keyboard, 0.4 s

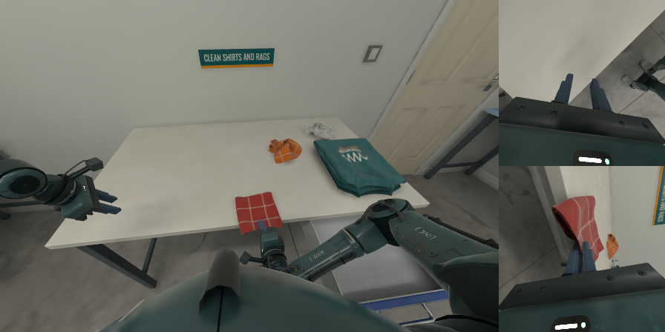R 43 570 295, -20 35 92, -6 -94 34, 5. L -404 420 283, 13 93 35, 61 20 -77, 33. Base. Head -7 43. Camera 1380, 0 68 73, 100 0 0

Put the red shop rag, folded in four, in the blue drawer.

R> a1 r26 w5 k3
